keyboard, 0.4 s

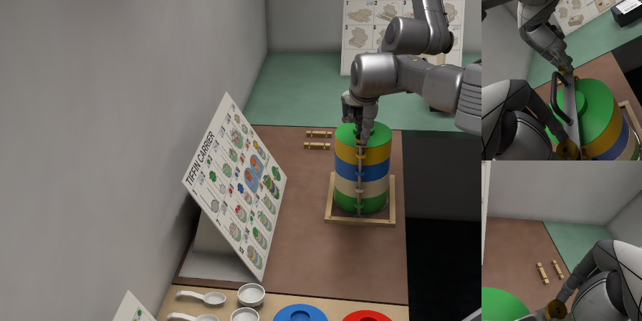R 263 708 1373, 0 100 0, -46 0 89, 11, tips 15 32 134, 16 69 135, 7 49 67, -11 47 60. L 226 708 1211, 0 100 0, 11 0 -99, 10, tips 16 -32 134, 18 -68 135, 7 -48 68, -11 -46 60. Base. Camera 950, -4 53 85, 100 7 0

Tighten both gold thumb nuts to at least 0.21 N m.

R> w1 thumb -1 -25 8 index -4 25 9 L> r1 w1 thumb -2 26 9 index -3 -25 10
